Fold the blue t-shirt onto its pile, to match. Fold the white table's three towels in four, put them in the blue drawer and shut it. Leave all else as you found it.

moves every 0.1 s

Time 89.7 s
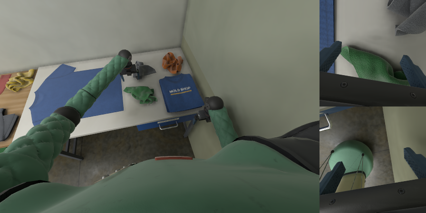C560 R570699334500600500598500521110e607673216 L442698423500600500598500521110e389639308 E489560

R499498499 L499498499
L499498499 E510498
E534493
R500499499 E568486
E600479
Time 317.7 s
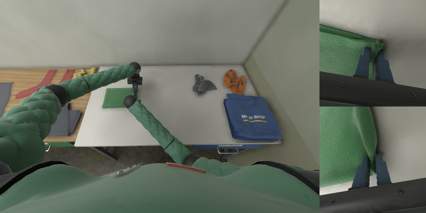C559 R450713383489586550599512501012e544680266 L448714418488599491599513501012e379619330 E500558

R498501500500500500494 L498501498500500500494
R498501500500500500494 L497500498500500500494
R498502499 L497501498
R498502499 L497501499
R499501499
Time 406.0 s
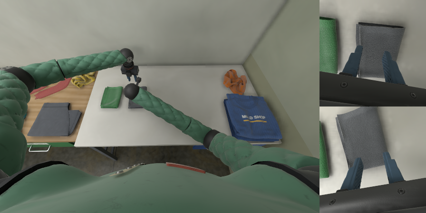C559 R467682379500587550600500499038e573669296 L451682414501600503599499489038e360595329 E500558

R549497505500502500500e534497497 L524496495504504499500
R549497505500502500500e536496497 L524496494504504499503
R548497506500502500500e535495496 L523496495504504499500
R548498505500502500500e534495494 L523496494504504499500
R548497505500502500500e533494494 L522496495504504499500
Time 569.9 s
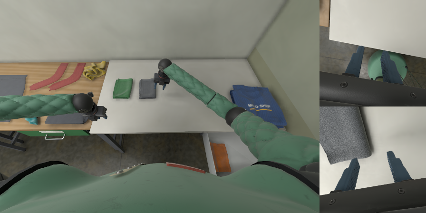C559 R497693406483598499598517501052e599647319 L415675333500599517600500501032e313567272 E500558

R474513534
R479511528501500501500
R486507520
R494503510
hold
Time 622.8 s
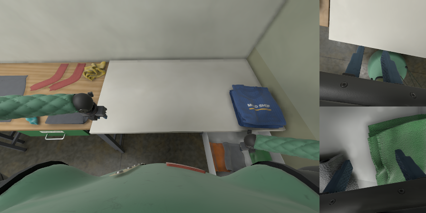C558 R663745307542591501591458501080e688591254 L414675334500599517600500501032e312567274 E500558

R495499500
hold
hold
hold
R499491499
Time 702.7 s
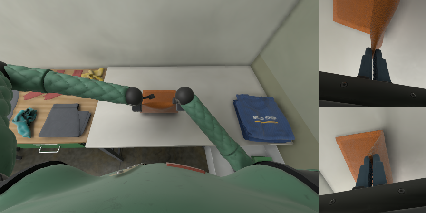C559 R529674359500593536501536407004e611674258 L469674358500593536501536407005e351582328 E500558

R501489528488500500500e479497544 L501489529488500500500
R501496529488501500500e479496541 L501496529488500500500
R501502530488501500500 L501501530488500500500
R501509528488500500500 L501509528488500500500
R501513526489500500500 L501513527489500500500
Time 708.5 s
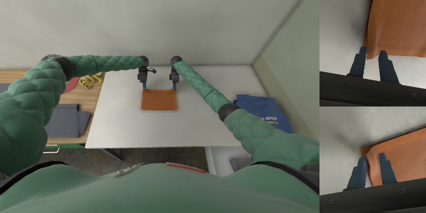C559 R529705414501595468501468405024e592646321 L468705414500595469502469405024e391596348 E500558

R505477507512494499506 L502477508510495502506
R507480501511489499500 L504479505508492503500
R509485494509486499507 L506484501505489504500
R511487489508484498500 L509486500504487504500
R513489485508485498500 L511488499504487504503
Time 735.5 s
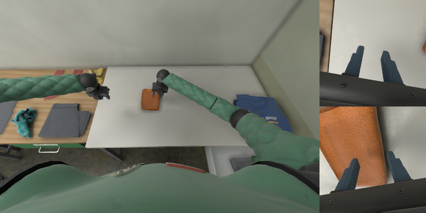C559 R495704394481598500598519501052e606648316 L413672367500597526600500501033e318570285 E500558

R500520500e490502502
R500516499500500500500
R501510499
hold
R500500499
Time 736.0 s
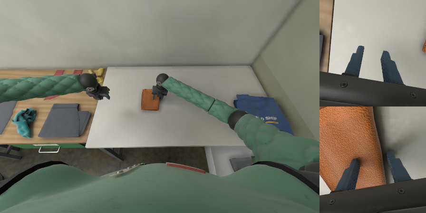C559 R495712394482598500598518501052e604649315 L413672367500597526600500501033e318570284 E500558

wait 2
R501499499
R501500499
R501501499
R501501499
hold
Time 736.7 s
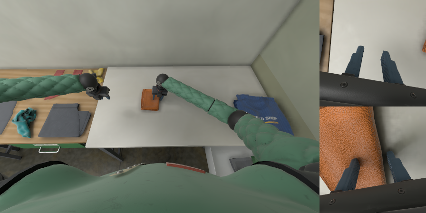C559 R495713394482598500598518501052e604649315 L413672367500597526600500501033e318570285 E500558

R501500499
hold
R501501499
R500501499500500500496
hold
R499500499500500501491
R499500499
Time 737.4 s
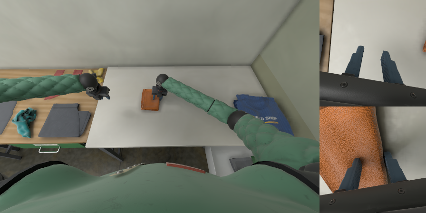C559 R494713394481598500598519501043e604649314 L413672367500597526600500501033e318570285 E500558

R499501499500500502492
R498500499500500503500
R498501499500500503497
R497501499500500503500
R498500499500500503493
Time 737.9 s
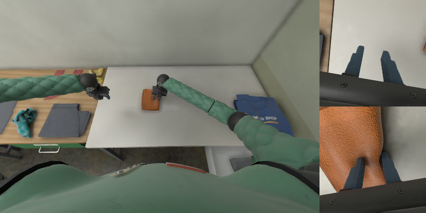C559 R493713394476597500597524501032e604650313 L413672367500597526600500501033e318570285 E500558

R498500499500500504500
R497501499500500505495
R497501498500500505500
R498501498500500506494
R498500499500500507500
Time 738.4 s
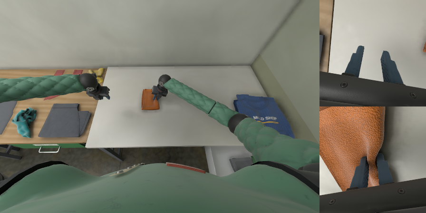C559 R491712394467595500595533501016e605652311 L413672367500597526600500501033e318570285 E500558

R498501499500500508492
R497500499500500509500
R498501498500500509494
R499501499500500505494
R500500499500500502495
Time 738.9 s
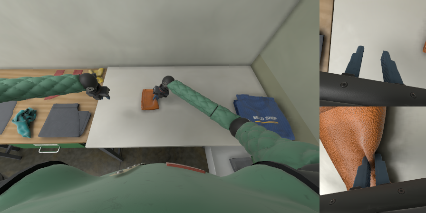C559 R490712394455589500589545501010e606654307 L412672367500597526600500501033e318570285 E500558

R499500499500500501495
R500501499500500500495
R501501499500500500500
hold
hold
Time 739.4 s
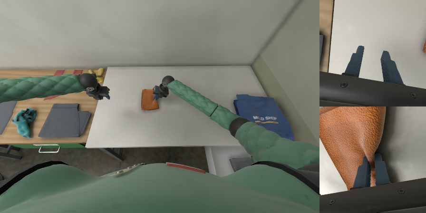C559 R489712394455589499589545501009e606654307 L412672367500597526600500501033e318570285 E500558

R500494498500500497500
R498487498500500494500
R497477498500500490500
R497469498500500488500
R499464497500500487500
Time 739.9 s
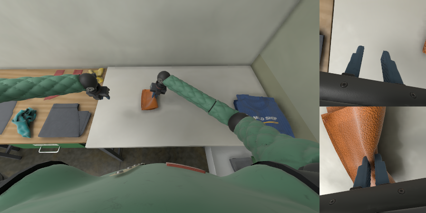C559 R488702393469595500595531500009e604651312 L412672367500597526600500501033e318570284 E500558

R502463496500500488500
R504463494500500488500
R505463493500500488500
R505464492500500489500
R506466491500500489500e493482521
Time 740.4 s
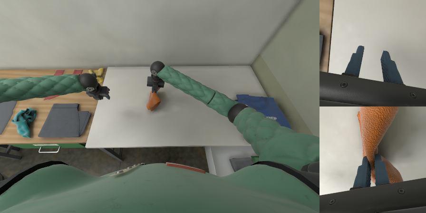C559 R490684390488599500599512500009e603643321 L413672367500597526600500501033e318570284 E500558

R509467487500500489500
R513470483500500490500
R519476480499500492500
R524480479499500493500e513490503
R528486479500500494500e523480507
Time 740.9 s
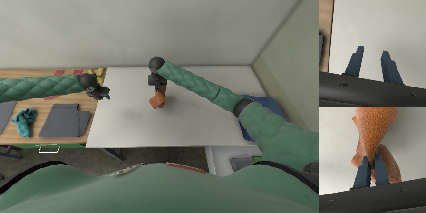C559 R499672381503600500600497500009e608637325 L413672367500597526600500501033e318570284 E500558

R528489480500500495500e529470512
R525493483499500496500e526470512
R518495487e516481507
R509497492
R503498497500500499500
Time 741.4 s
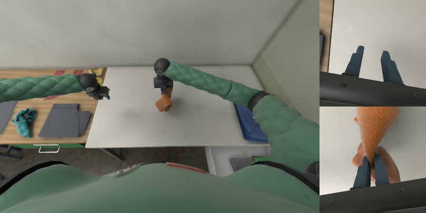C559 R507669375507600500600493500009e620626328 L412672367500597526600500501033e318570284 E500558

R501499499
hold
hold
hold
B497500500
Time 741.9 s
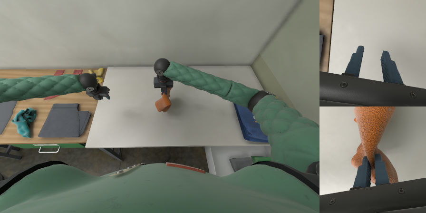C559 R507669375508600500600492500009e620626328 L412672367500597526600500501033e318570284 E500558

R501498499500500499500 B487500500
B471500500
B457500500
B452500500
B454501498
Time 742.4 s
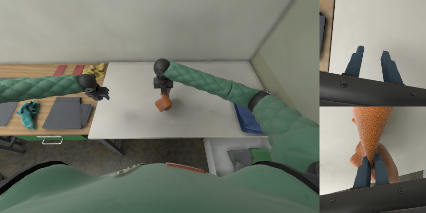C559 R507668373508600501600492500009e620626330 L413671365500596526600500501033e318570284 E500558

B465501499
B482500501
hold
hold
hold
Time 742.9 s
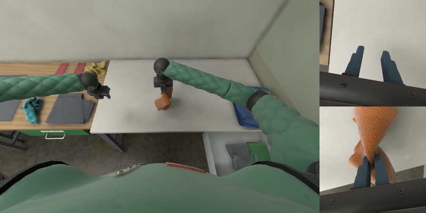C559 R507670377509600499600491500009e619626328 L413673369500597525600500501033e319571286 E500558

hold
hold
hold
hold
hold
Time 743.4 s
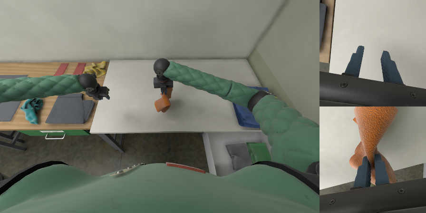C558 R507668375508600500600492500009e620626330 L412672367500596526600500501033e318570285 E500558

hold
hold
R506498493 L501498499
R512497483
R518497475
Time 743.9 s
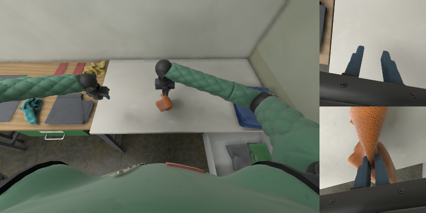C559 R510669371508600500600492500009e623626326 L413672367500597526600500501033e318570283 E500558

R522498471
R524500469
R523500470
R523500471
R524500470
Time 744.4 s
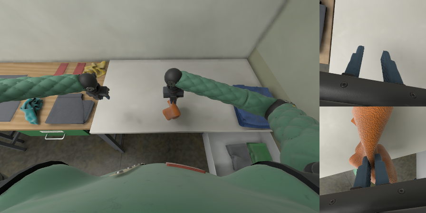C559 R522669356508600500600492500009e635627317 L412672367500597526600500501033e318570285 E500558

R523499470e523495483
R523500469e523494483 L501498498
R524500468
R524500469
R524500469
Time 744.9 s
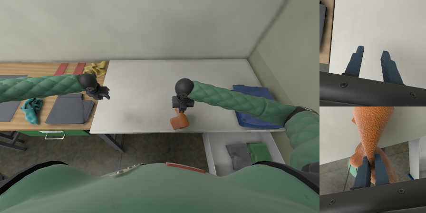C559 R534670341508600500600492500009e648624306 L412672367500597526600500501033e318570285 E500558

R523500469
R523500468
R523500469
R522501469
R522503467499499500500
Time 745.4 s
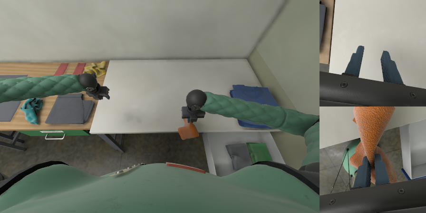C559 R545670325508600500600492500009e661620293 L412672367500597526600500501033e317570285 E500558

R520505467e522488478
R519506468500500501500
R519507468
R521508468
R521510470500500501500
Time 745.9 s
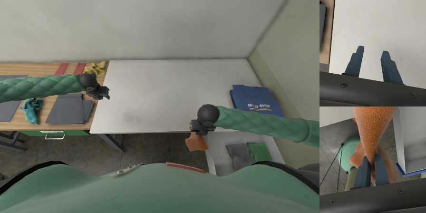C559 R555675309507600500600493501009e672614279 L412672368500597526600500501033e317570285 E500558

R523512472
R524513475500500501500
R526515478500500501500
R526518481500500502500
R527521484500500502500
